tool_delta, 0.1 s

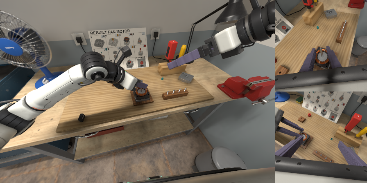R 181 178 348, -42 71 56, 80 0 60, 128. L 20 310 354, 53 68 50, 69 0 -72, 38. Base. Camera 1330, 0 72 69, 100 0 0

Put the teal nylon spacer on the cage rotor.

R499505510499500501460 L508499492
